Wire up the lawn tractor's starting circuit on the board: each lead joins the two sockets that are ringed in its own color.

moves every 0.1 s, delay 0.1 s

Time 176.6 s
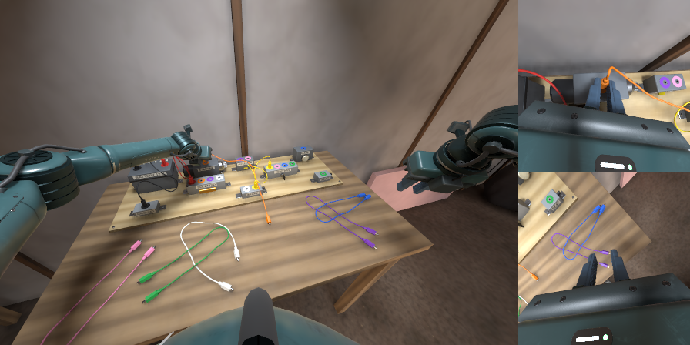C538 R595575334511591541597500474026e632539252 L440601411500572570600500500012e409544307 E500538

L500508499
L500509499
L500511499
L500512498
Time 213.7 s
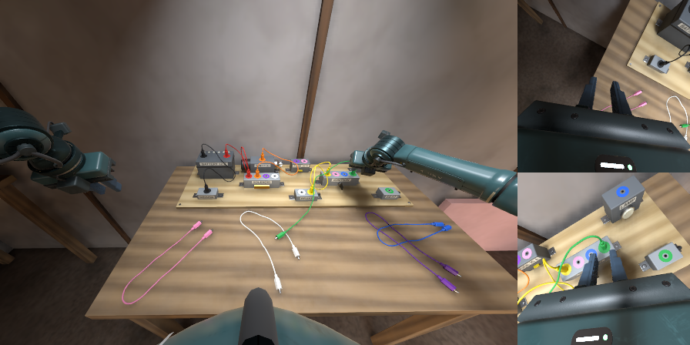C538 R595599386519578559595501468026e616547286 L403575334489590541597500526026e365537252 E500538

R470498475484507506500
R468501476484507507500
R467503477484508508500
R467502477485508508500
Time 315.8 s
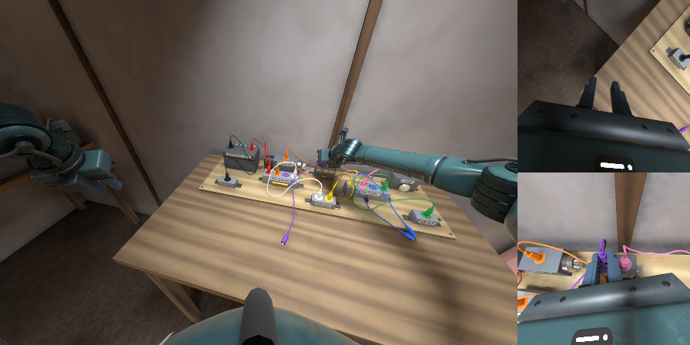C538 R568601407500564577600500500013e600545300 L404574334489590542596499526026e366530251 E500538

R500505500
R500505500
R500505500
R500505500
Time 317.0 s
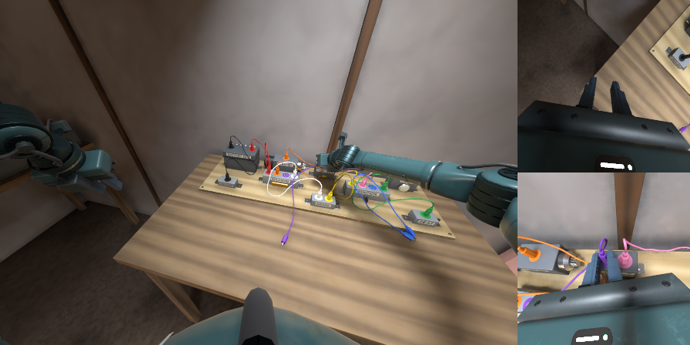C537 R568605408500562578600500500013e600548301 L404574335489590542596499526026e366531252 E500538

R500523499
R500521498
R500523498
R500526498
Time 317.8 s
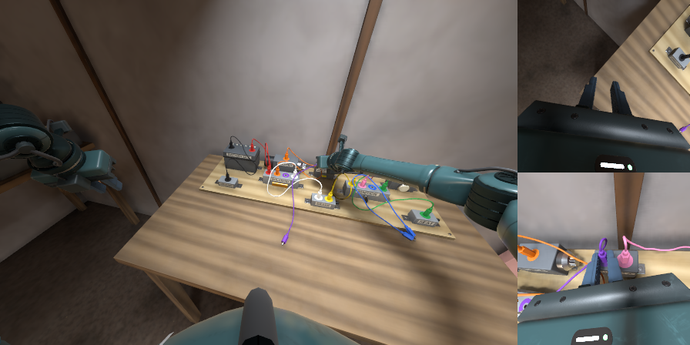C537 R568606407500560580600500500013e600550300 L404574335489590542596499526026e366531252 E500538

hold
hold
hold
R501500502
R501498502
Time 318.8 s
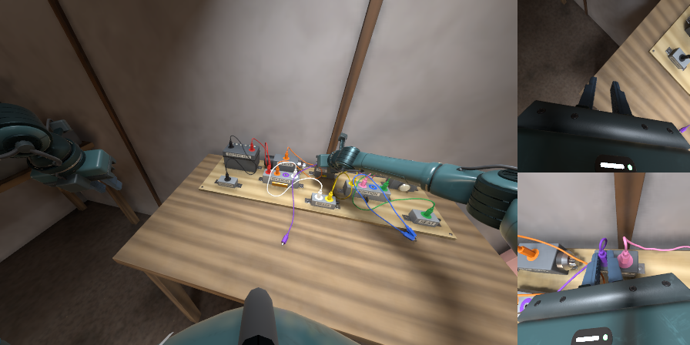C538 R568606407500562578600500500013e600549300 L404574334489590542596499526026e366530251 E500538

hold
hold
R500500500500500500510
R500500500500500500508
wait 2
R500496497
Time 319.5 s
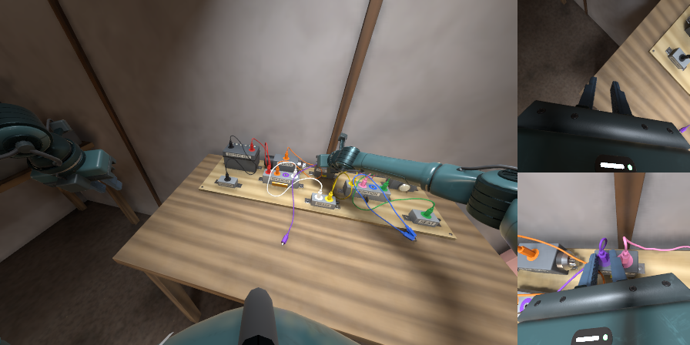C538 R568606407500562578600500500021e600549300 L404574334489590542596499526026e366530251 E500538

R501488491499501500500
R501480484495502500500
R500477477489504500500
R497478473484505501505
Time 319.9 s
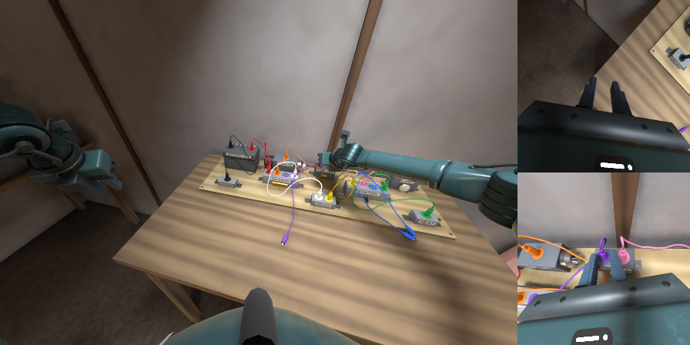C538 R568601403501564577600500499021e603546298 L404574334489590542596500526026e366530251 E500538

R492481471482505501500
R488483470482505501500
R484485470482506502500
R481488470482506502500
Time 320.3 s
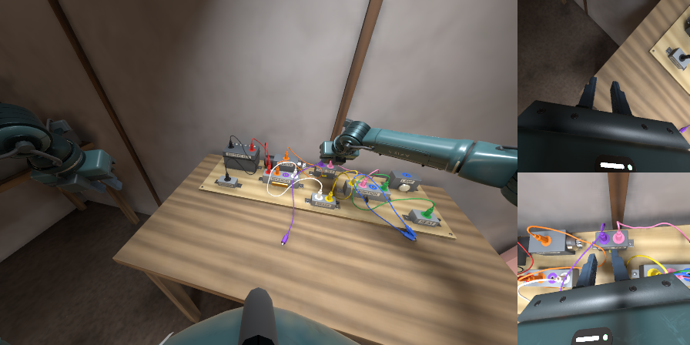C538 R566593391505580559600500491026e604537297 L404574334489590542596499526026e366530251 E500538

R479490470481506503500
R478491470482505503500
R478493469482505503500
R477495468482506504500
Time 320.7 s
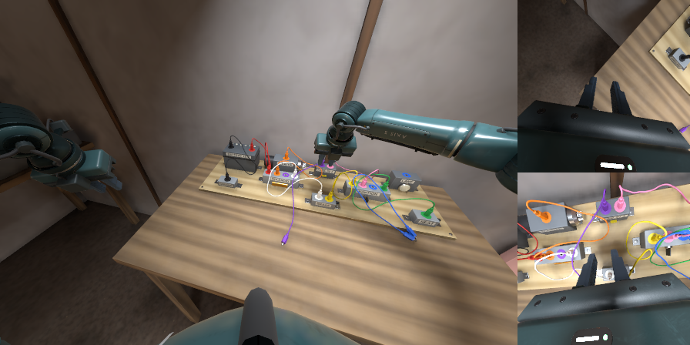C538 R557588379506593536598500483026e601532300 L404574334489590542596500526026e366530251 E500538

R477498468482506504500
R477500468483506504500
R477502468483505505500
R477505468483505505500
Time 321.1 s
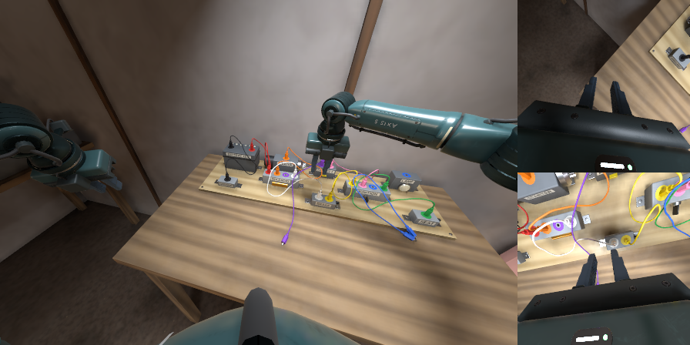C538 R547586365502599511597500474026e596531303 L404574334489590542596500526026e366530251 E500538

R477508469483506505500
R477511471483506506500
R478516472483505506500e493510504
R480519473483505506500
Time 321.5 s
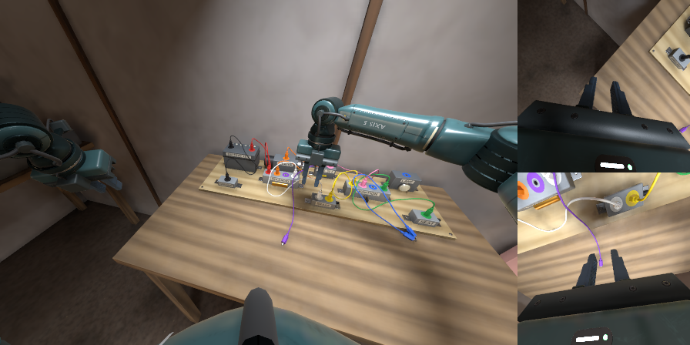C538 R538589352494599486594501466026e593534305 L404574334489590542596499526026e366530251 E500538

R482522475483506507500
R482523477484506508500
R482524478484505508500
R483524478484505508500
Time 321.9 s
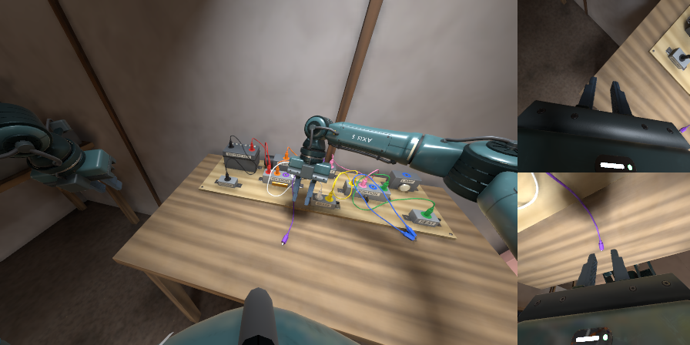C538 R529598341483591463591500459026e590541306 L404573334489590542596500526026e366530251 E500538

R484526480484505508500
R486525483486505507500
R490522487488505506500
R494518491491504505500
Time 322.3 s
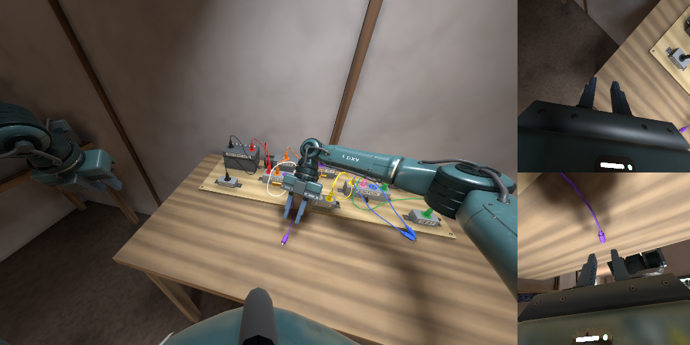C538 R523609332470578445588500452026e588552306 L404573334489590542596499526026e366530251 E500538

R496515494495502504500
R497512496
R499508497
R500504499
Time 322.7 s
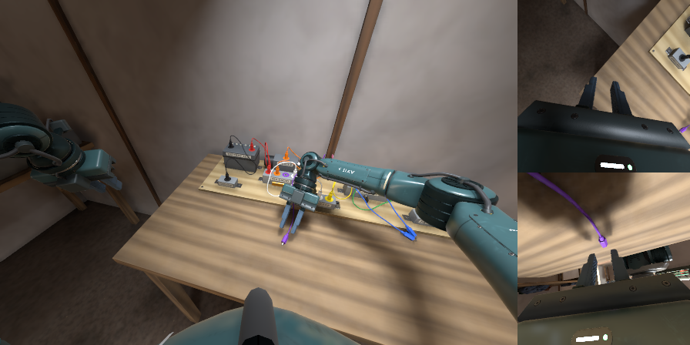C538 R520615329463571440586501449026e586558306 L404573334489590542596499526026e366530251 E500538

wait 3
R500500500
hold
hold
R499503497499499500500
R498506495
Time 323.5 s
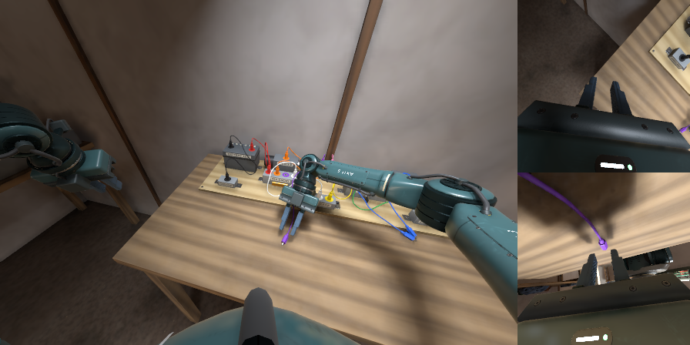C538 R520616329464571440586501449026e586558305 L404573334489590542596499526026e366530251 E500538

R498509495499499500500
R498510496499499500500
R499510497
R500509499
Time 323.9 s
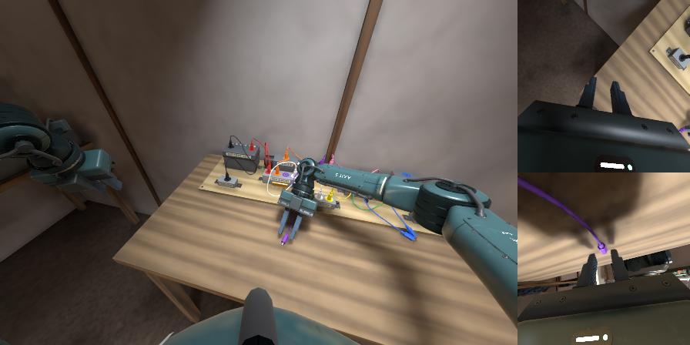C538 R520620327465570438587500450026e585560305 L404573334489590542596499526026e366530251 E500538

R500507500
R500505500
R500503500
hold
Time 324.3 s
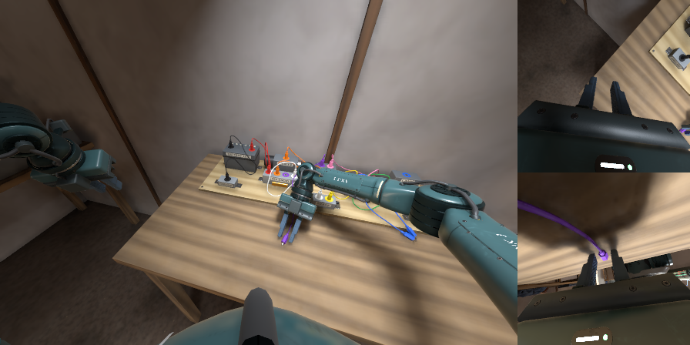C538 R520623327465570438587500450026e585562305 L404573334489590542596499526026e366530251 E500538

hold
R500501500500500500474
hold
hold
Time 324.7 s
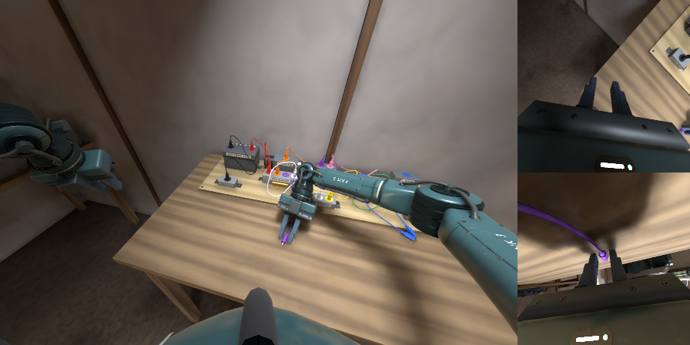C538 R520623327465570438587500450017e585562305 L404573334489590542596499526026e366530251 E500538

hold
hold
hold
R500490503502500499500
R500479506505500497500
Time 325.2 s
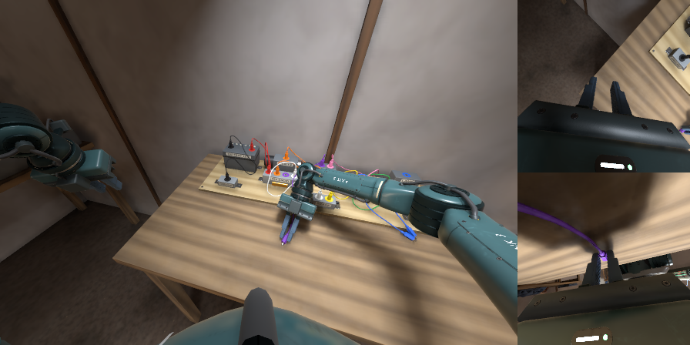C538 R520623327465570438587500450013e585562305 L404573334489590542596499526026e366530251 E500538

R501473511510500494500
R503474514514500492500e508471503
R504476519516500491500
R504479523516500491500
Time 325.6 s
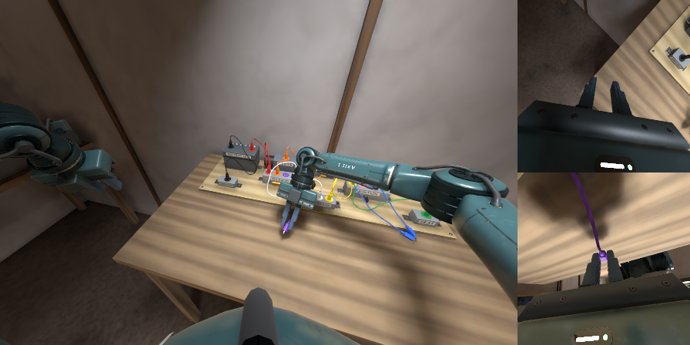C538 R520612332472582451587500450013e587553306 L404573334489590542596499526026e366531251 E500538

R504483528517500490500
R504487531517500490500
R505489532517500490500
R505489533517500490500
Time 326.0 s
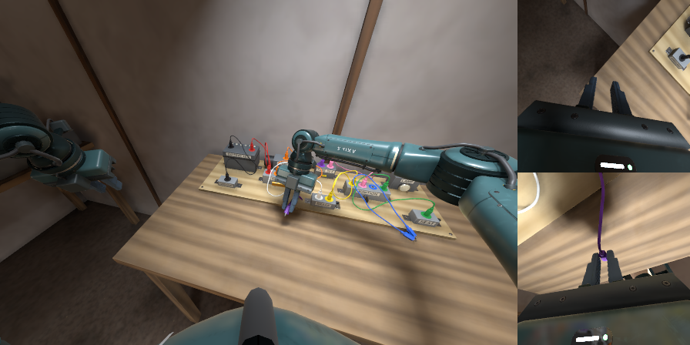C538 R522605344485595473587500450013e586543308 L404574334489590542596500526026e366530251 E500538

R505488534517500491500
R505488533517500491500
R505488533517500490500
R505487533517500490500
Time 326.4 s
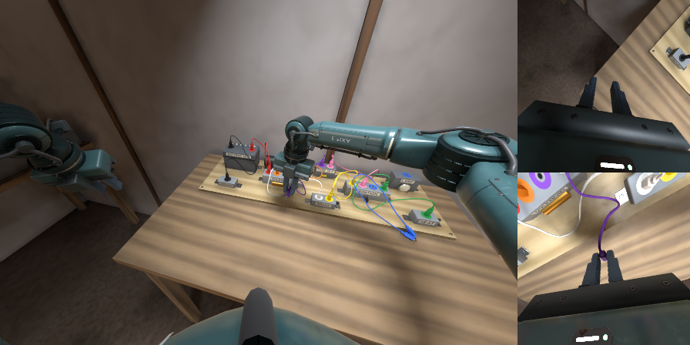C538 R524600358498600497587500450013e582537310 L404574334489590542596500526026e366530251 E500538

R505487533517500491500
R505487533517500491500
R505486533517500490500
R505486533517500490500
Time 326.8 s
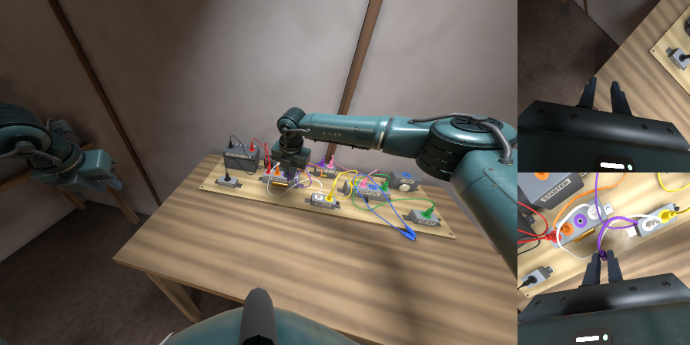C538 R526595372512597522587500450013e576532311 L404574334489590542596500526026e366530251 E500538

R505488533517500491500
R504492532517500491500
R501503528517500490500
R499515521517500490500
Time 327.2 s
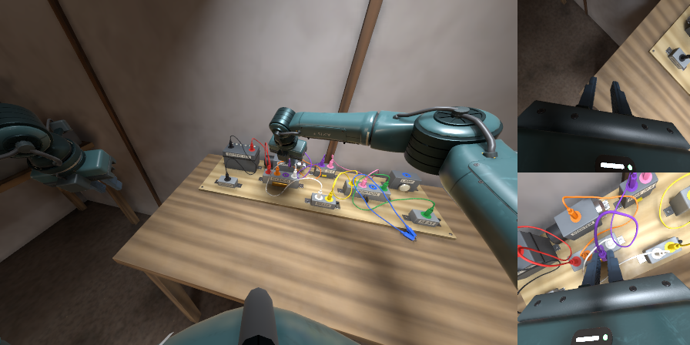C538 R528591386525586545587500450013e570529312 L404574334489590542596500526026e366530251 E500538

R498520513514499492500
R497518506511499494500
R497515503507500496500
R498512502
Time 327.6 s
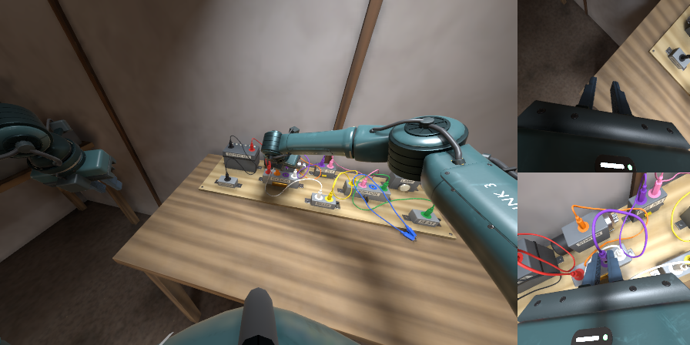C538 R527598391534572560587500451013e565533314 L404574334489590542596500526026e366530251 E500538

R499509501501500500500
R499505500
R500503500
hold
